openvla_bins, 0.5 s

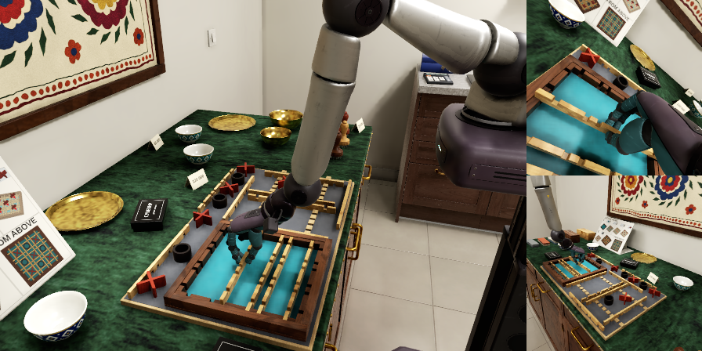R -44 188 914, -6 88 47, -93 -22 30, 5, tips 14 36 124, 24 55 126, 7 57 125, -10 43 56, -22 39 55. Base. Camera 643, -1 -89 -46

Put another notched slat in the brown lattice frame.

140 118 120 126 123 113 30 129 126 128 128 133 128 128 131 128 128 127 131 128 128 129 128 128 128
